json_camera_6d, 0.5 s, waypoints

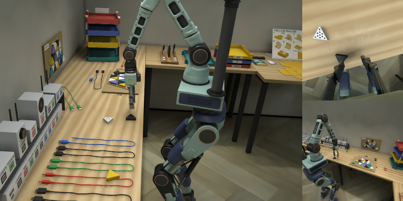R -103 11 1621, 2 90 44, 2 -44 90, 64. Base. Camera 788, 7 -90 -43
{"arm": {"position": [-0.103, 0.011, 1.621], "rotation": [-1.000, 0.008, 0.022, 0.016, -0.438, 0.899], "gripper": 0.064}, "base": [0.000, 0.000, 0.000]}

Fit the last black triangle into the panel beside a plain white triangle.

{"arm": {"position": [-0.104, 0.056, 1.595], "rotation": [-0.995, 0.074, -0.065, -0.091, -0.434, 0.896], "gripper": 0.064}, "base": [0.000, 0.000, 0.000]}
